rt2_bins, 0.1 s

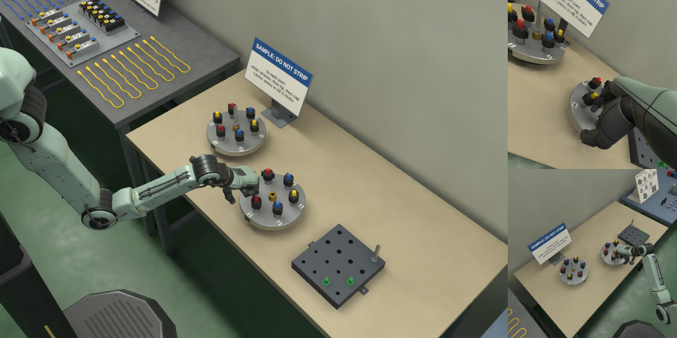R 569 -204 979, 1 0 -100, 100 -7 1, 28, tips 19 23 148, 19 88 149, 8 52 89, -13 49 80. Base. Camera -73 -1051 2328, 42 51 -75, 77 -64 0

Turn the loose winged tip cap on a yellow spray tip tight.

0 130 135 128 128 128 128 193 128 128 128 128 128 128 128 128 128 128 128 128 128 128 128
